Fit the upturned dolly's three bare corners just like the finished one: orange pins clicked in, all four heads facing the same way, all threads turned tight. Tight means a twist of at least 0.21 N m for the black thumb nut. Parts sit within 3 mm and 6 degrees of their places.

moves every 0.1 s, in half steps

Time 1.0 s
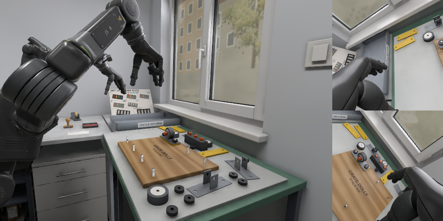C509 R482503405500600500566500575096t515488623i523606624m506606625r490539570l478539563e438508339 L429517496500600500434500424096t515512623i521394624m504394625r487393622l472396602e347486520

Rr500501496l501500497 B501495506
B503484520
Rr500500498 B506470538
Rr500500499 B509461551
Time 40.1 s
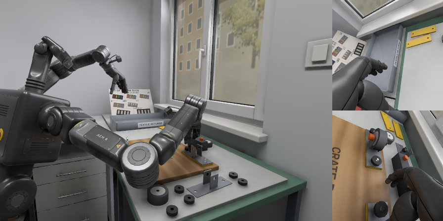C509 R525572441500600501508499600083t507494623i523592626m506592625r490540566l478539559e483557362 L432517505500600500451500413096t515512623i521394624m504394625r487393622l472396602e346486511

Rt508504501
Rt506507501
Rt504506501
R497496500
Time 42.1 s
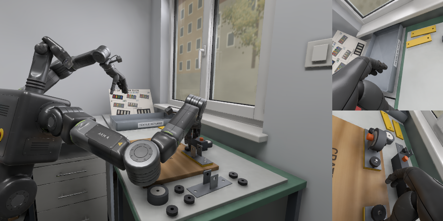C509 R524572443500600500508500600079t507499623i523592626m506592625r490540566l478539559e484556363 L432517505500600500452500413096t515512623i521394624m504394625r487393622l472396602e346486511

R466496524t509497500
R476496534t509501501
R482496528t507505501
R486498517500500500500t503506501
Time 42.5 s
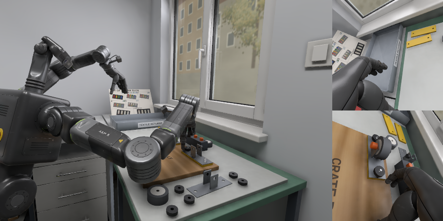C509 R520572449500600500508500600080t517498624i523592626m506592625r490540566l478539559e484554364 L432517505500600500452500413096t515512623i521394624m504394625r487393622l472396602e346486511

R501498523t500505501e508458501
R520496530t498503500
R540496521
R548496504
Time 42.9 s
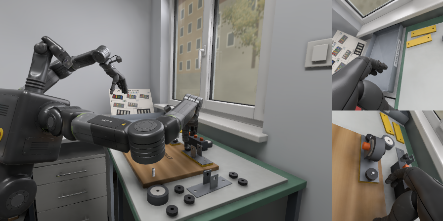C509 R525572453500600499507501600076t516502624i523592626m506592625r490540566l478539559e486541364 L432517505500600500452500412096t515512623i521394624m504394625r487393622l472396602e346486511

R545496482t499500500
R532496464
R511496454
R489496451
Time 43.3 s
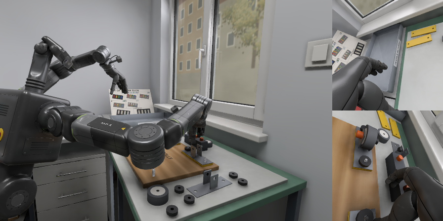C509 R531572446500600500508500600076t515501624i523592626m506592625r490540566l478539559e486544365 L432517505500600500452500413096t515512623i521394624m504394625r487393622l472396602e346486511

R469498458
R457498471
R469496485
R485496495
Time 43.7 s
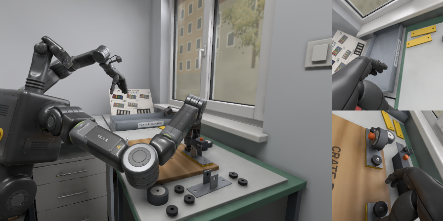C509 R525572441500600500508500600076t515501624i523592626m506592625r490540566l478539559e483559364 L432517505500600500452500413096t515512623i521394624m504394625r487393622l472396602e346486511

hold
hold
R498498494t500503500i500498500m500497500
R498498489t500509500i500492500m500491500
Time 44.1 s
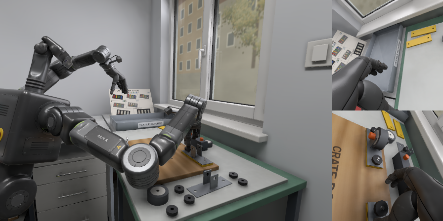C509 R525572440500600500508500600073t515503624i523591625m506591625r490540566l478539559e483559363 L432517505500600500452500413096t515512623i521394624m504394625r487393622l472396602e346486511

R498498486t500512500i500489500m500488500
R497498484t500512500i500489500m500488500
R495500485t500511500i500488500m500488500
R497498487t500510500i500488500m500488500
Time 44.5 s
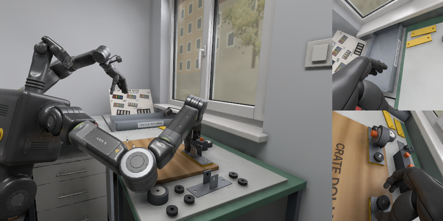C509 R525573437500600500508500600043t515517624i523576626m506575625r490540566l478539559e482561363 L432517505500600500452500413096t515512623i521394624m504394625r487393622l472396602e346486511

R498498489t500509500i500488500m500488500
R498498491t500509500i500487500m500488500
Rt500510500i500494500m500495500
Rt500509500i500494500m500495500
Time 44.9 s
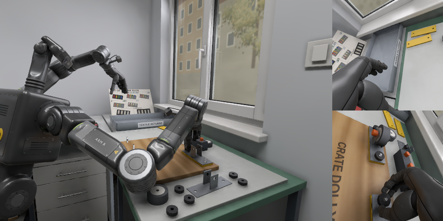C509 R525573436500600500508500600024t515526625i524565626m506564626r490540566l478539559e481562363 L432517505500600500452500413096t515512623i521394624m504394625r487393622l472396602e346486511

Rt500505498i499495498m500497498
Rt502518494i498488496m500490496r500500497l500501498
Rt503531487i497482493m500485492l501500497
Rt504533486i498481493m499484493l501501497
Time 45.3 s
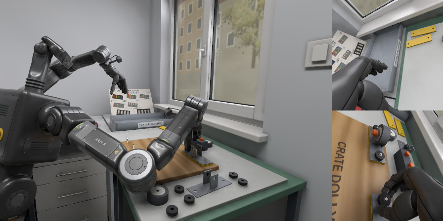C509 R525573436500600499508501600020t515528624i523564625m506562624r491540563l479539557e481562363 L432517505500600500452500413096t515512623i521394624m504394625r487393622l472396602e346486511

Rt504534486i498479493m499483493r500500497l501501498
R496496498500504500500l500500498
R497498500500524500500r500500497l500500498
R497498500500544500500i495482493r500500497l500500498
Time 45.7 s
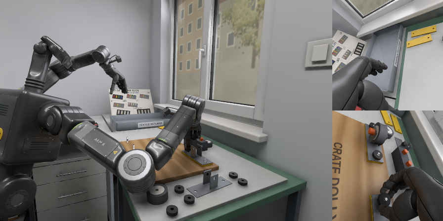C509 R524572436501600498518502598019t513528624i526562626m505562625r491540560l479540554e481563362 L431517505500600500452500413096t515512623i521394624m504394625r487393622l472396602e346485511

R499500498503556500500t505531488i495484494m500485493l500501498
R505500496501486502500m500484492r499501497l500501498
Rt508531488l500501498
hold
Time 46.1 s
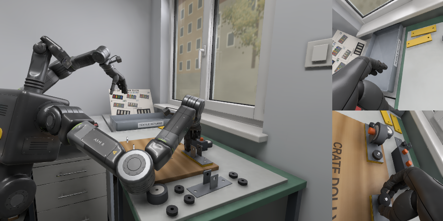C509 R525573436501600499514501599019t515528624i525562626m505561625r490541557l478541552e481563362 L432518505500600500452500413096t515512623i521394624m504394625r487393622l472396602e347486511

hold
Ri496483493m500486493r500501499l500501499
R499498498500500500500
Re499490493
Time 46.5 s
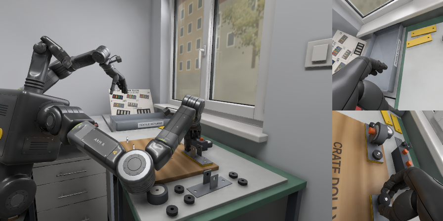C509 R525573436501600498514501599019t516527624i524562625m505561625r490542556l478542551e481563362 L432517505500600500452500412096t515512623i521394624m504394625r487393622l472396602e347486511

Rr500502499
Re499486490
hold
hold
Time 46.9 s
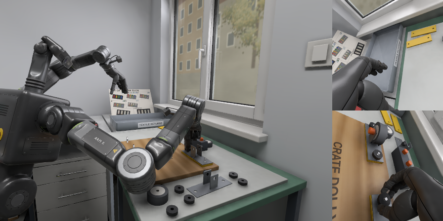C509 R525573436501600499514501599019t517528624i524563625m505561625r490543556l478542551e481561361 L432517505500600500452500412096t515512623i521394624m504394625r487393622l472396602e346486511

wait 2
Rt501516495i498491497m500493497
Rt500499500i500499500m500499500
Ri500501500m500501500
Rt500499500i500501500m500501500
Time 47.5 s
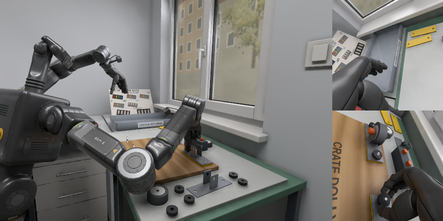C509 R525573436501600499514501599024t517525624i525565626m505563625r490543556l478542551e480561361 L432517505500600500452500413096t515512623i521394624m504394625r487393622l472396602e346485511

Rt500499500i500502500m500502500
Rt500498500i499502500m500502500
Rt499493500i499508500m500509500r500498504l501498502
Rt499495500i499509499m501511500l500499502
Rt499497500i499506499m501507500r500498507l500499504
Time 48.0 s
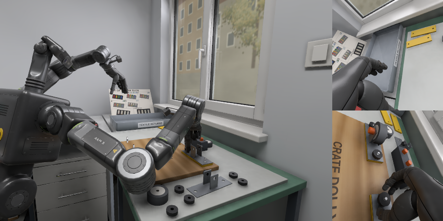C509 R525573436501600499514501599038t516520624i524573625m506573625r490541559l478541553e480561361 L432517505500600500452500413096t515512623i521394624m504394625r487393622l472396602e346485511

Ri500501500r500500504l500499503
Rm500499500r500500504l501497504
Rr500500502l501498503
Rr500500502l501499503
Rr500500502
